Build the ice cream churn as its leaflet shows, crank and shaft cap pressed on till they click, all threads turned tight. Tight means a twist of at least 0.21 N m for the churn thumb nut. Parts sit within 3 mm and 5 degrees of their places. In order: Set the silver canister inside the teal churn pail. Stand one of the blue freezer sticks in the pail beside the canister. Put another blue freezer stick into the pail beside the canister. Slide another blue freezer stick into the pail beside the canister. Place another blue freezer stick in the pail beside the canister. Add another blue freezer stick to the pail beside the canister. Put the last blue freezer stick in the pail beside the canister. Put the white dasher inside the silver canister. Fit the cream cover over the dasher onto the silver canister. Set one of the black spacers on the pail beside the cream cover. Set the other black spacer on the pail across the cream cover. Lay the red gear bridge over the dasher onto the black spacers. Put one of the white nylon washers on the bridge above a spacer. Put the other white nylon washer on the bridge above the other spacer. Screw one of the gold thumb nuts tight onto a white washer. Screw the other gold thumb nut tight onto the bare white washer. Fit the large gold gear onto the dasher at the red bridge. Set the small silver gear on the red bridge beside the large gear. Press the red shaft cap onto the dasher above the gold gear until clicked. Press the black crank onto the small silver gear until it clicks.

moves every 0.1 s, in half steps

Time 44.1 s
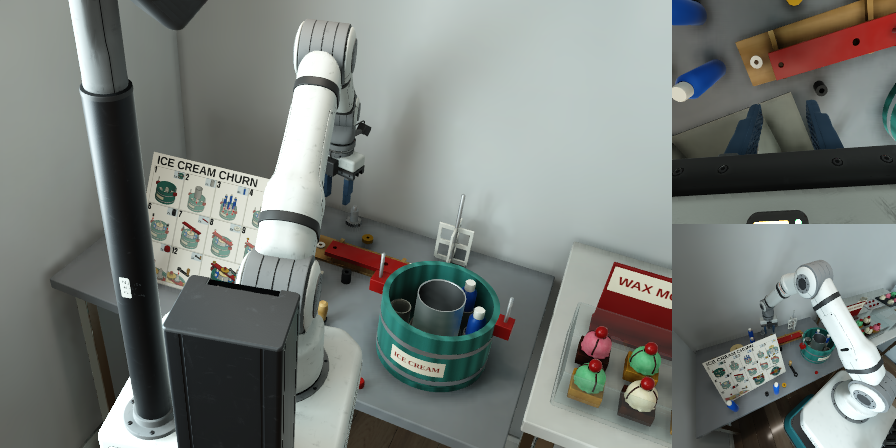C537 R511732589501600499582499442044e501614519

R420506571
R420506568
R424504566
R438502554502500501500
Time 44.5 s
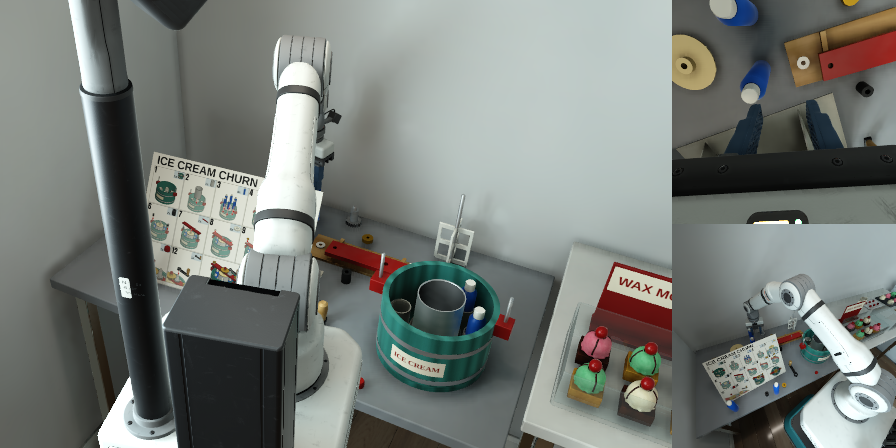C537 R494734604501600499582499443044e492625527

R457502538
R479502519
R491500506
hold
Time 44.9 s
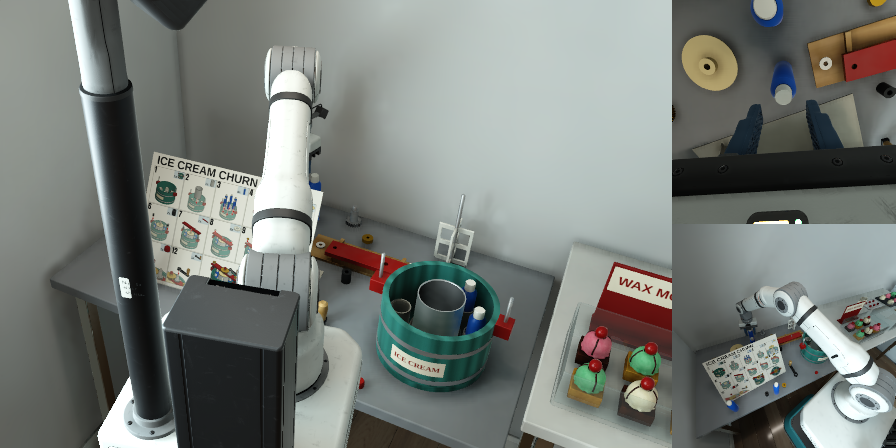C537 R488734609500600500582500443044e489629529

hold
R501520498
R501538498
R501546498
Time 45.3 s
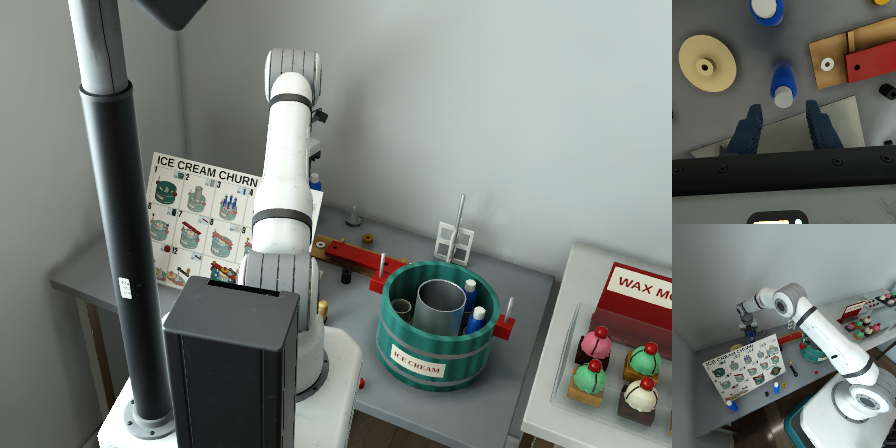C537 R488738609500600500582500443044e489631530

R500542500
R500538497
R500532497
R500518500
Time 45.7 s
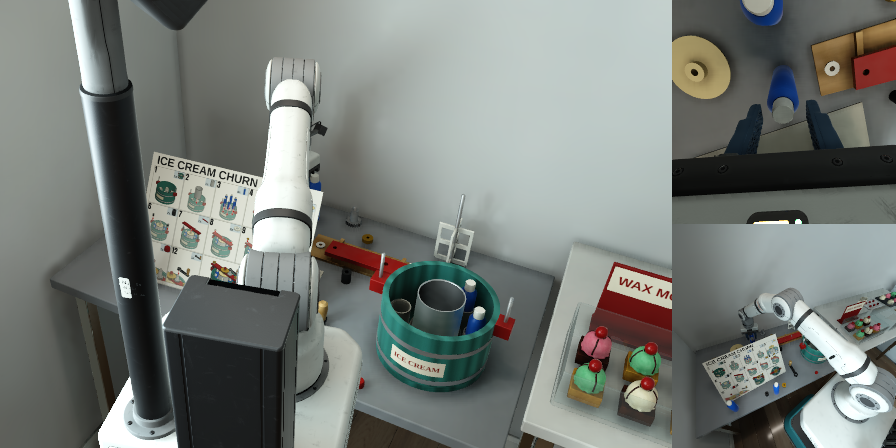C537 R488746609500600500582500443044e489636532

R500506500
hold
R500500500500500500472
hold
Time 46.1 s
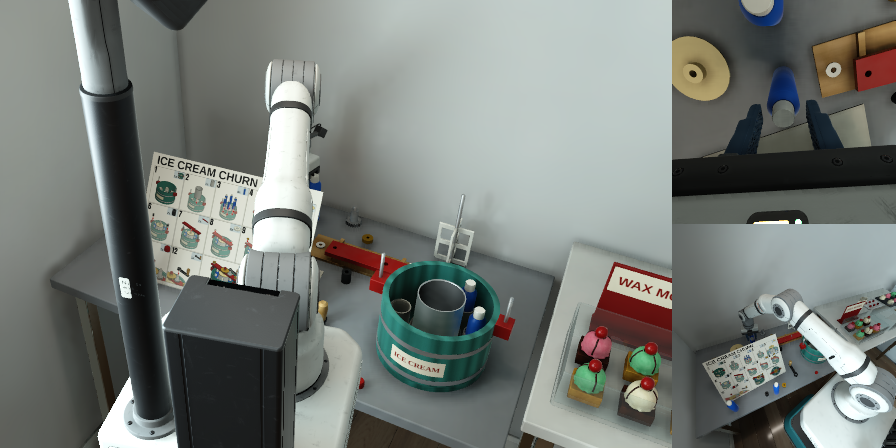C537 R488747609500600500582500443043e489637532

hold
hold
hold
hold
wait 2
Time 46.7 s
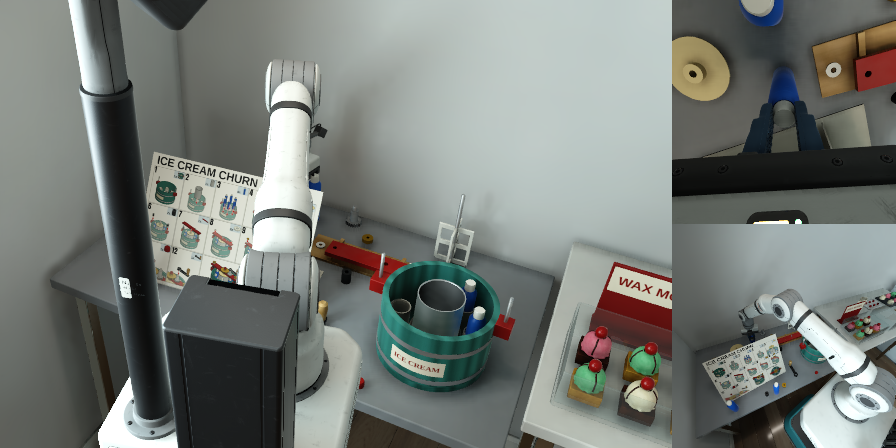C537 R488747609500600500582500443021e489637532

R502472497
R507444490
R521428468500510500500
R539430444500520500500
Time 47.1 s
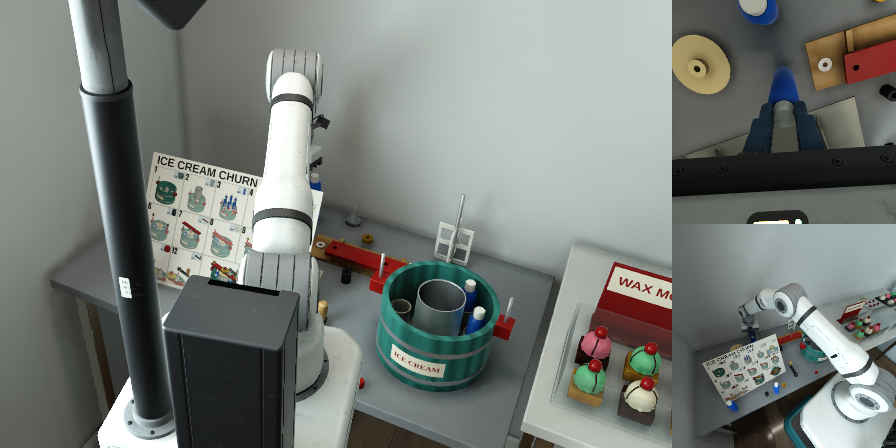C537 R490738606500600500580500440021e490629529

R550432432500524500500
R554436428500526500500
R552438426500526500500
R552438426499526502500
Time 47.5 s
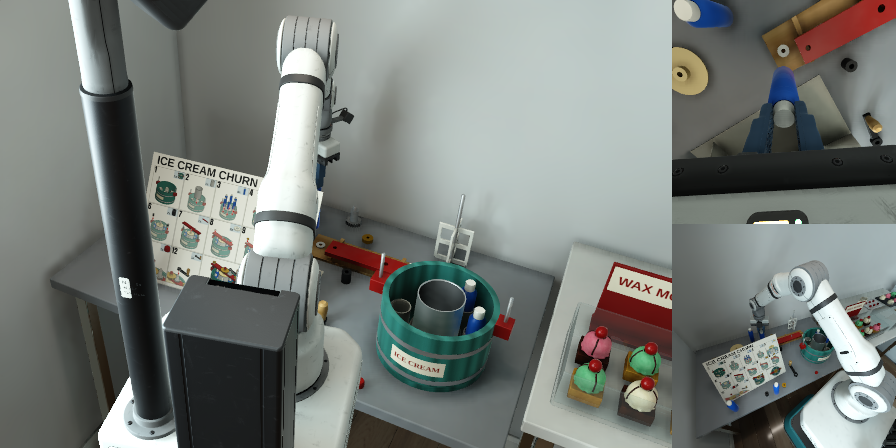C537 R501725591500600501568501426021e495610517

R553438425497526500500
R553438425498526499500
R552438426500526500500
R552438426500526500500
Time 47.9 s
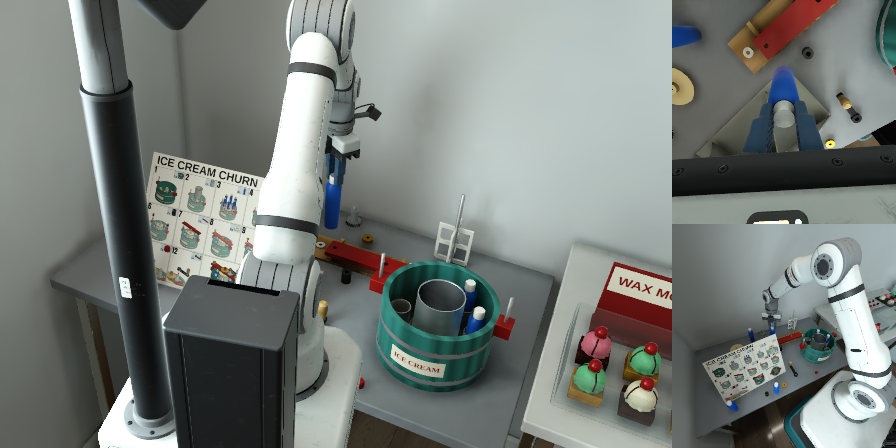C537 R512711575500600501552501415021e500596503

R554438428498526499500
R554440428498526499500
R552440426500526500500
R552438426500526500500
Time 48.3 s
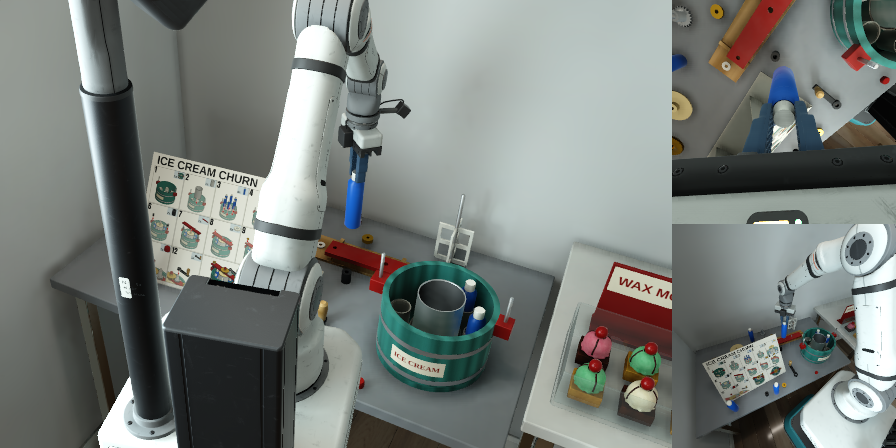C537 R524699560500600501535501406021e503586487

R552438426498526499500
R552440426498526499500
R554440428500526500500
R555442426500526500500
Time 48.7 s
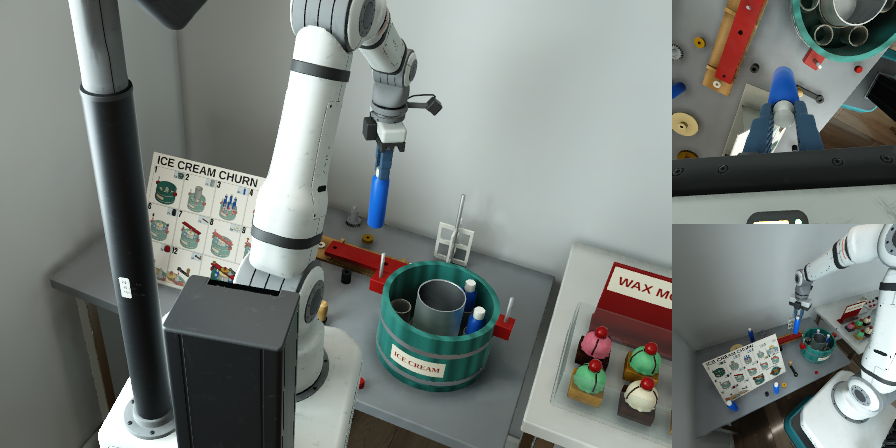C537 R535686544500600501516501401021e503578471

R556454424499530502500
R554474428498532499500
R548514436498526499500
R539550447498516499500
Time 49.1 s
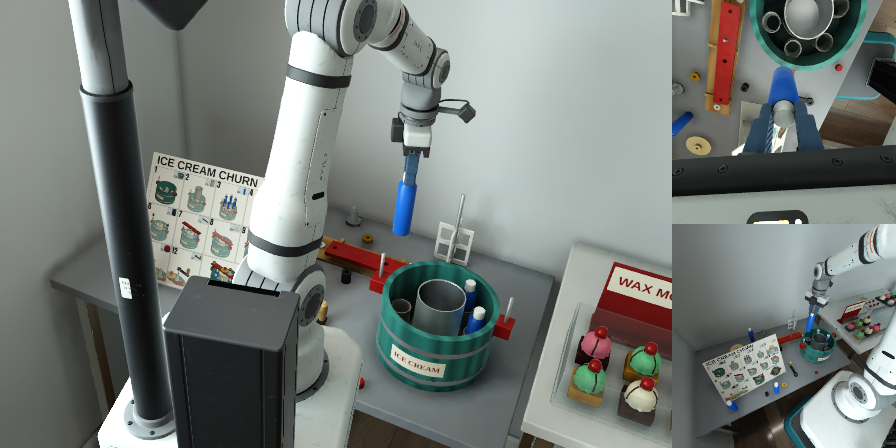C537 R546681528500600501494501400021e503576461

R525580466
R512592484500502500500
R503580492
R500558497
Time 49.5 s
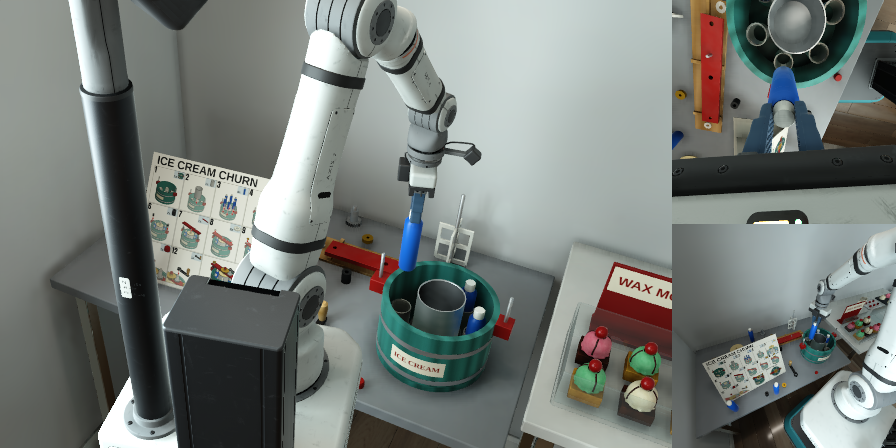C537 R550699523500600500491500400021e510578467

R498528499
hold
R500498500
hold
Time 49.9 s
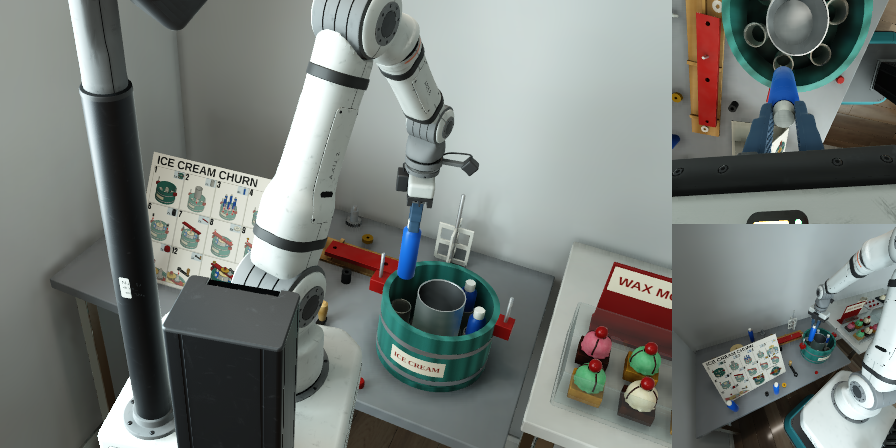C537 R550703523500600500491500400021e511579469

R500504500
R499526502
R499554502
R500576500
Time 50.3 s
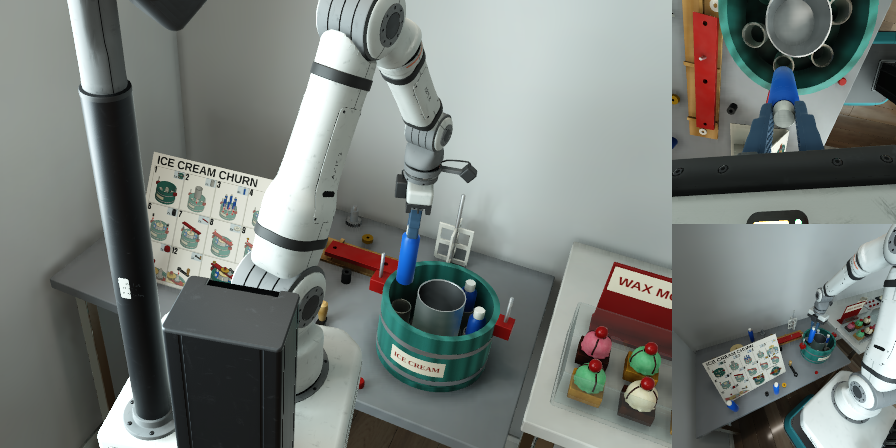C537 R550709524500600500491500400021e514581473

R500584500
R498570499
R500550500
R500538500
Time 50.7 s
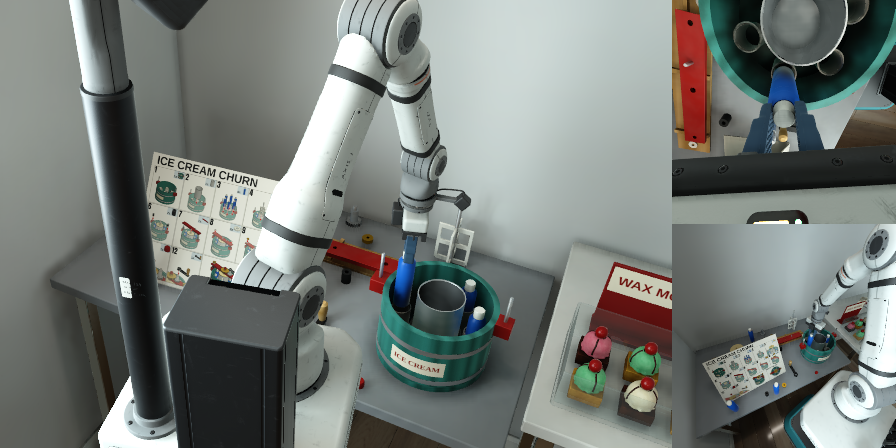C537 R550724524500600500491500400021e520588482

R500536497
R498550499
R500564500
R500564500
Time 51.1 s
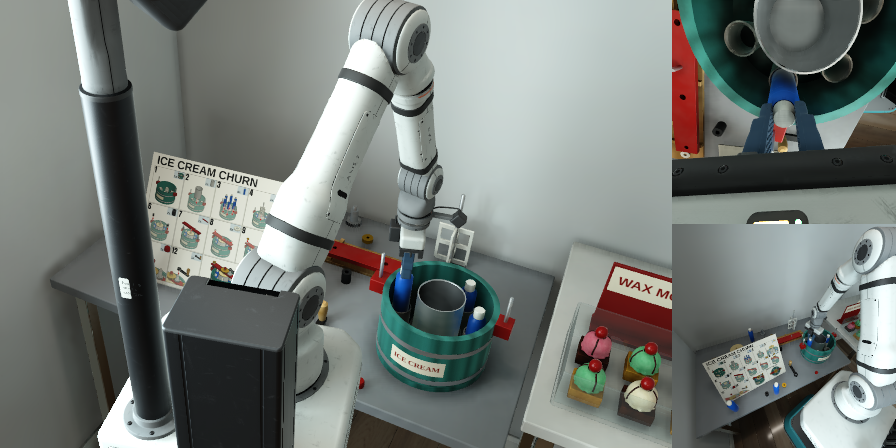C537 R550735524500600500491500400021e525594489

R501552498
R500536497
R498524499
R500512500
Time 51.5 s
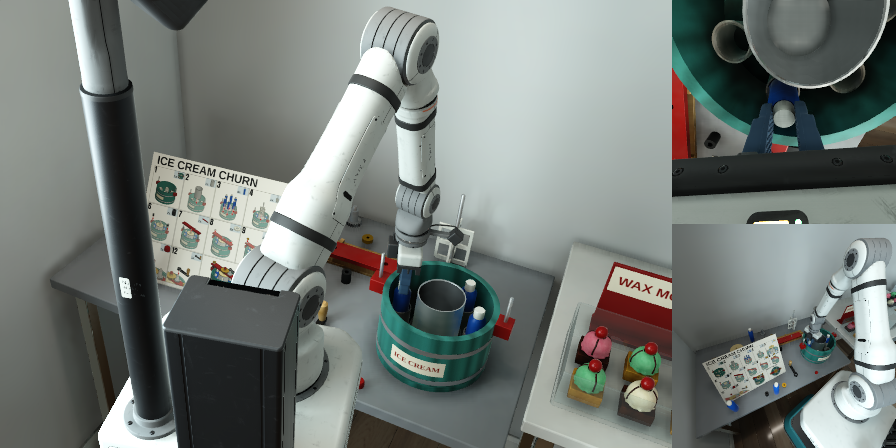C537 R550744523500600501491501400022e529599494

hold
hold
R498500499500500500513
hold
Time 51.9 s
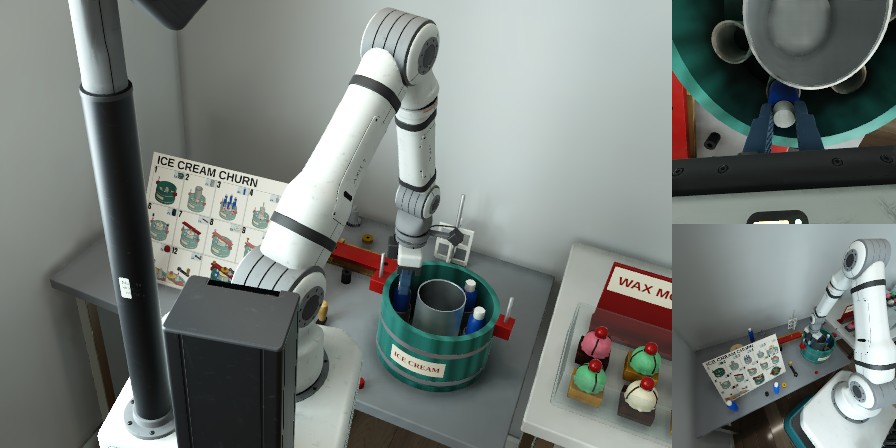C537 R550744524500600501491501400021e529600494

hold
hold
R500498500
hold
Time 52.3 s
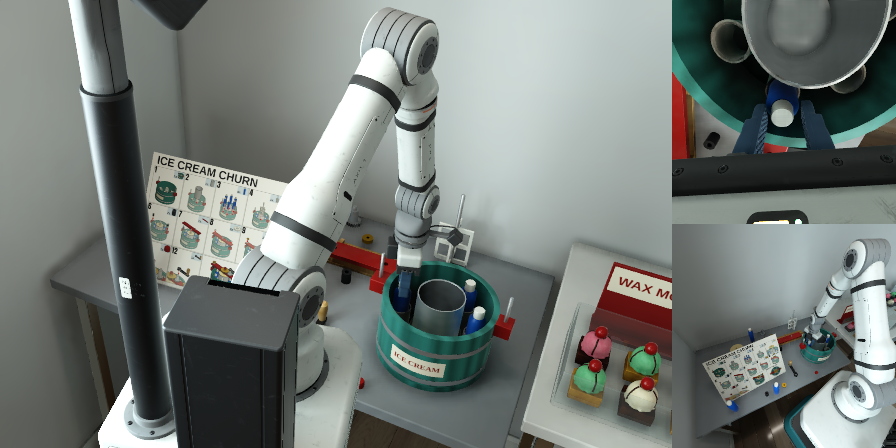C537 R550744523500600500491500400034e529600494

hold
hold
R500472500
R500440500
R500414500
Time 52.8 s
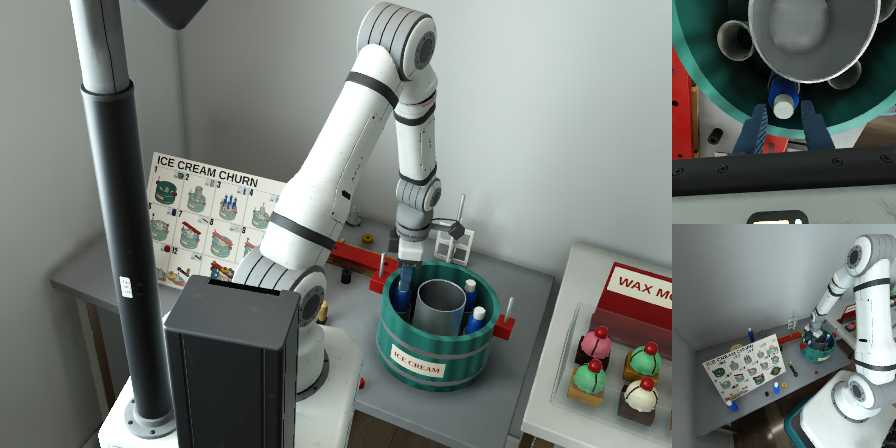C537 R550738524500600501491501400034e527595490

R496400499
R483396500
R468402499499498502510
R451424496499488502500
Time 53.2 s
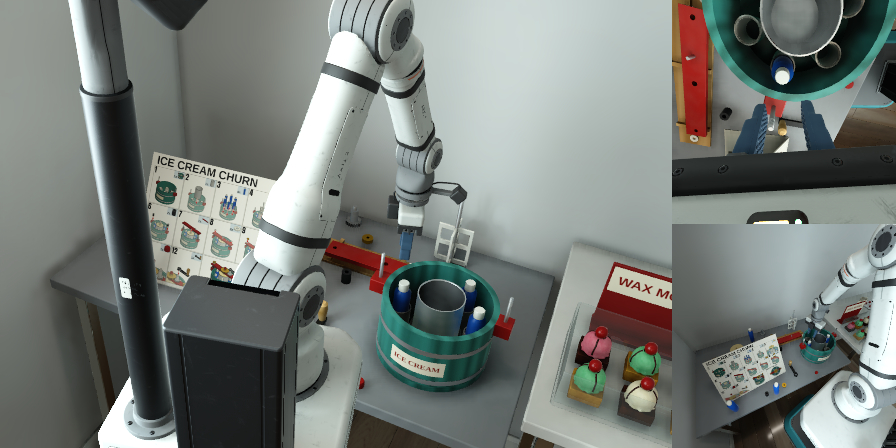C537 R546716523500600501492501400034e515583477

R435450497500478500500
R422478497500470500500
R414498496499464502500
R406516495499464502500
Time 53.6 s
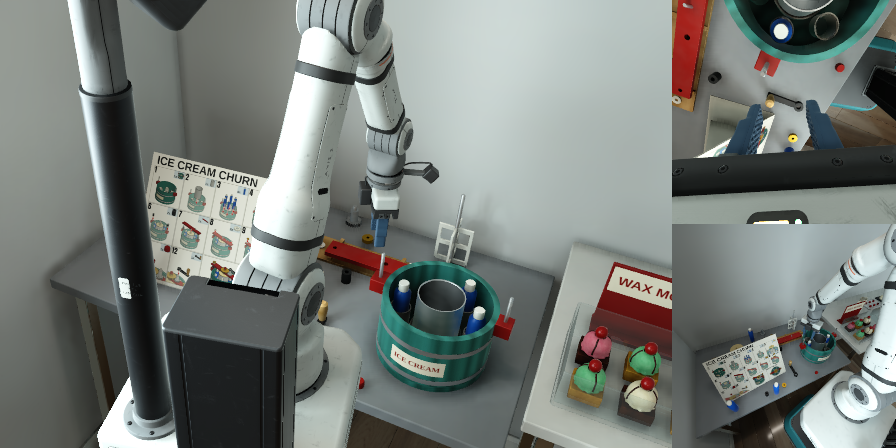C537 R530710522500600500513500401044e505579471

R399526495500464500500
R395532494500464500500
R396534493502466501500
R398534494500466503500
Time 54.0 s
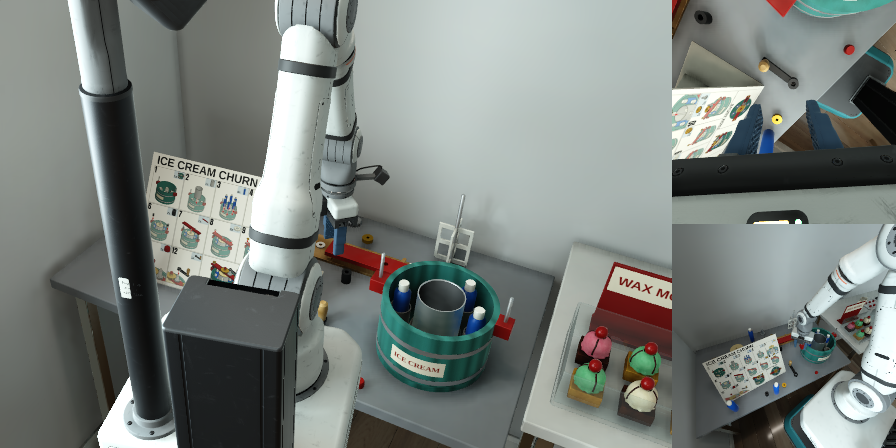C537 R508716521501600500538500408044e497579474

R396534496499466502500
R396534496500466500500
R396536496502464501500
R396536496500464503500
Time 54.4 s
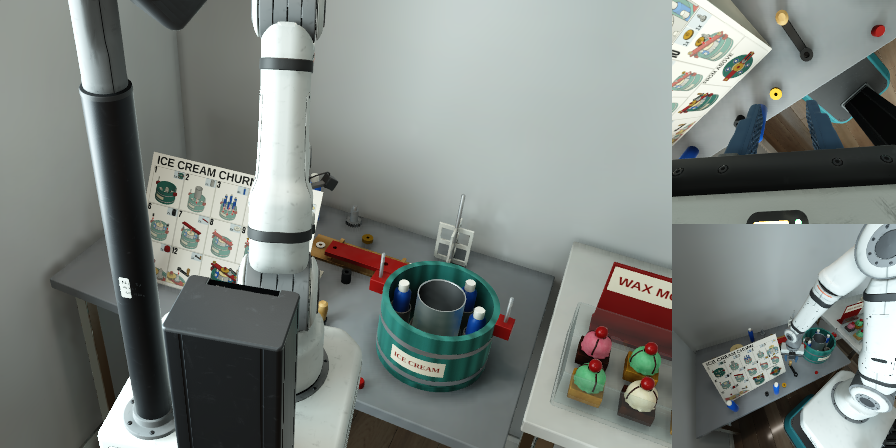C537 R486724520501600500561500421044e487581480

R396534496499466502500
R396534496499466502500
R402532495500468503500
R421526496500474503500
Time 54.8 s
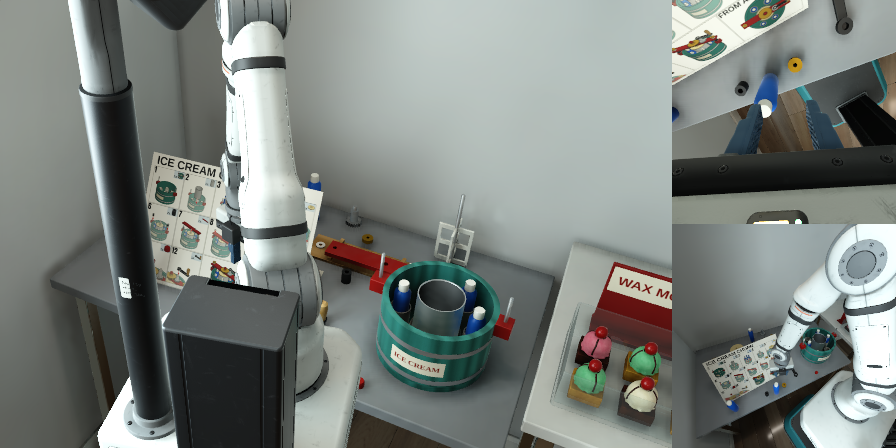C537 R464731518500600500579500438044e474586487

R443520500502482501500
R470510500500490500500
R490504500
hold
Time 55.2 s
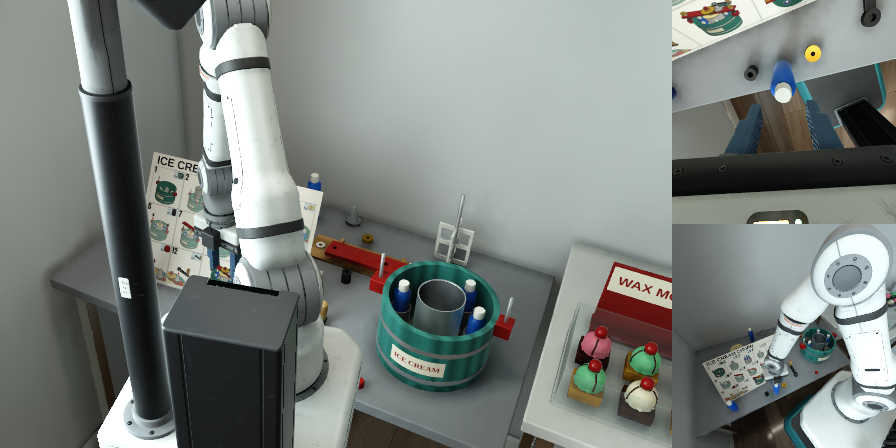C537 R456734518500600500584500446044e468588489

hold
R500520500
R500540500
R499548502
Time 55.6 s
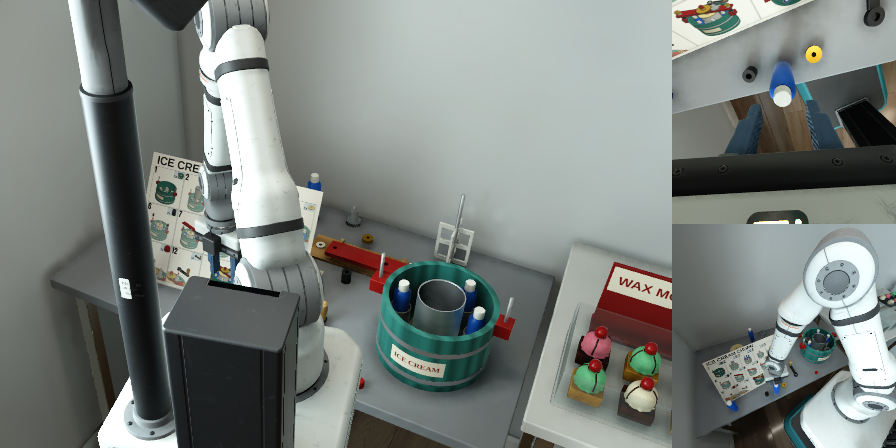C537 R456738518500600500584500445044e467591493

R500544500
R501540498502500501500
R500534500
R500520500
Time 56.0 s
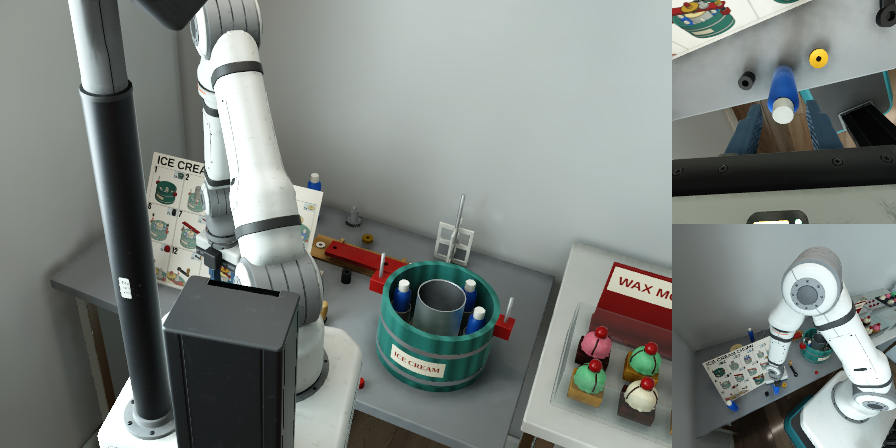C537 R456747518500600500584500445044e464597500

R500506500
hold
R500500500500500500472
hold
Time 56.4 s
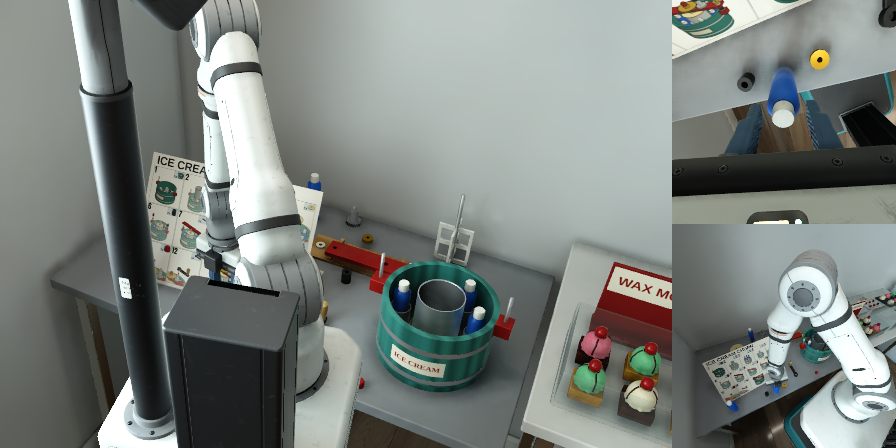C537 R456748518500600500584501445044e464598501

hold
hold
hold
hold
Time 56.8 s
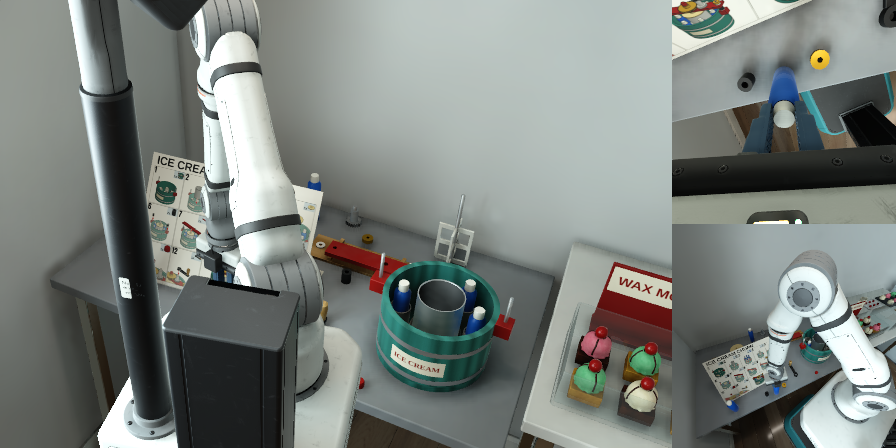C537 R456748518500600500584500445022e464598501

hold
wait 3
R501472498
R504440498
R514414498
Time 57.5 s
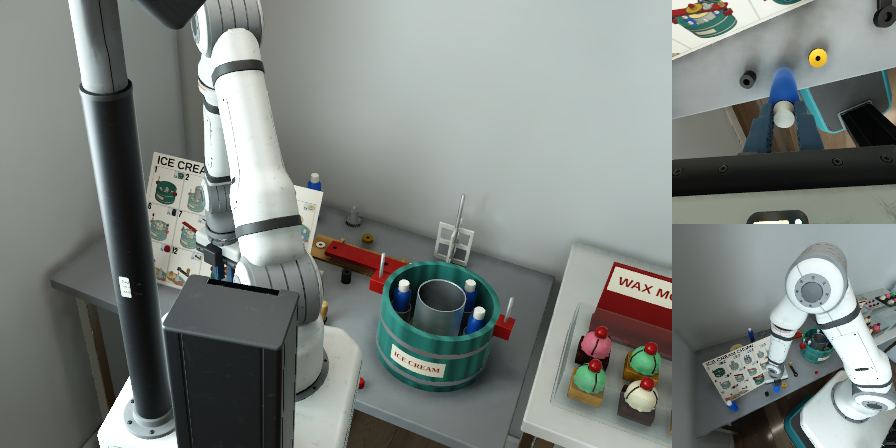C537 R457742518500600500584500445021e466593496

R529402494
R550406490500498500500
R568418486500494500500
R586438484498492499500
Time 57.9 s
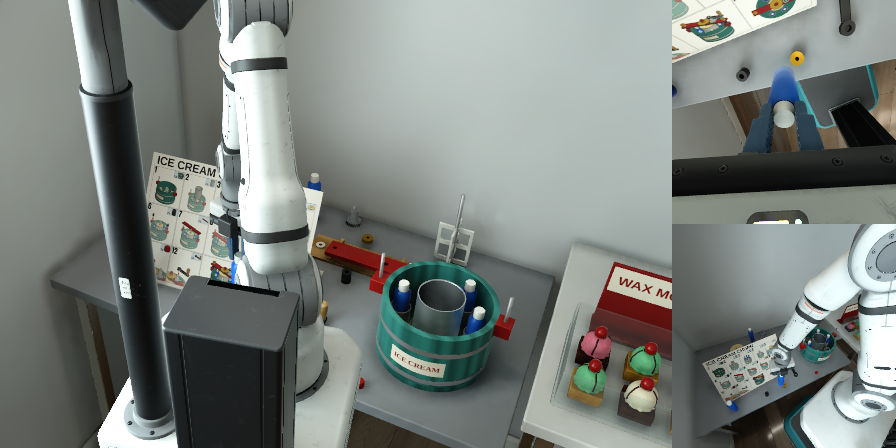C537 R467722516499600501585501447021e478580477

R598454488498492499500
R605466493500492500500
R607472497501492498500
R608476492500492497500
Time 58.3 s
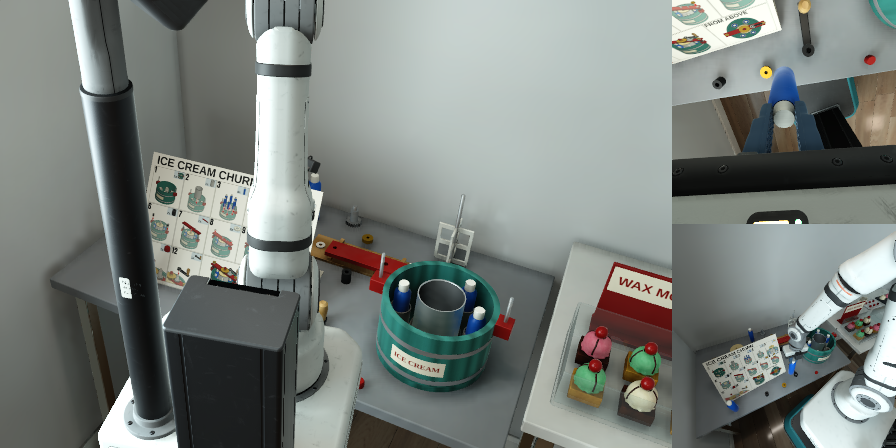C537 R488714514499600501588501452021e489576466

R608476485500492497500
R608476475500492500500
R607476467500492500500
R601476461500492497500
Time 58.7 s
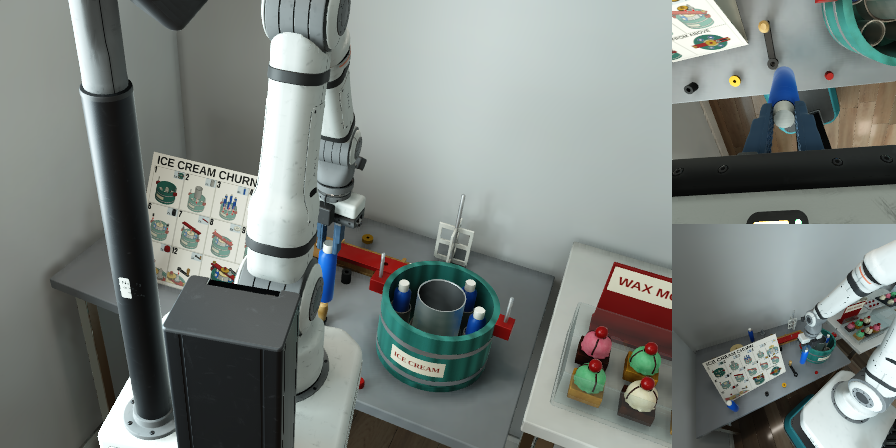C537 R511709509498600500591502458021e495574458

R600474459500494497500
R602474463500494497500
R607474472500492497500
R608476478498492499500
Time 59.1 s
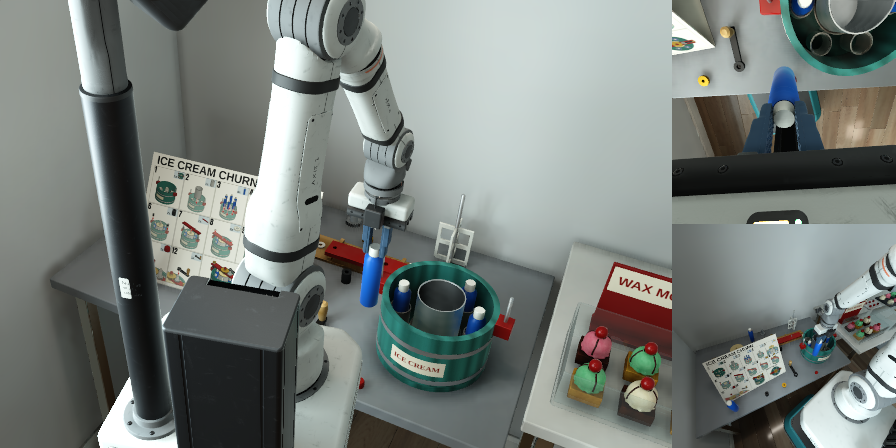C537 R533703502500600501593501463021e499573452

R608476478498492499500
R608476478498492499500
R608476478501492498500
R607486480501492498500
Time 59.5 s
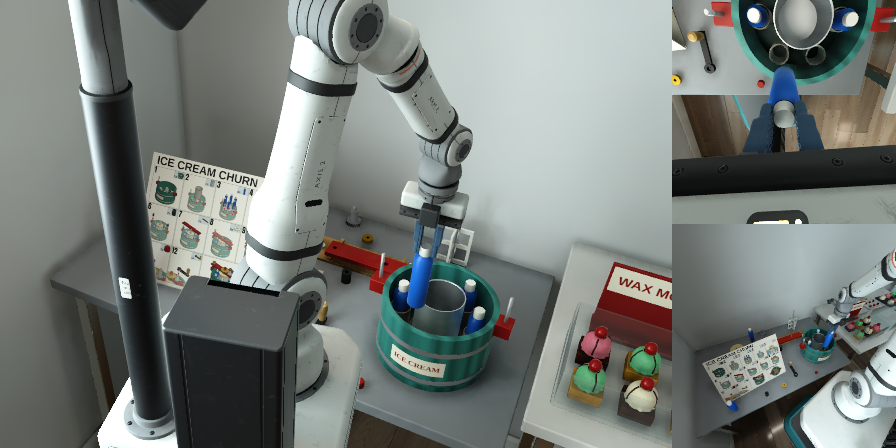C537 R555698497499600501595501468021e506574453

R599500481498492499500
R567524487498494499500
R532540494
R510530497
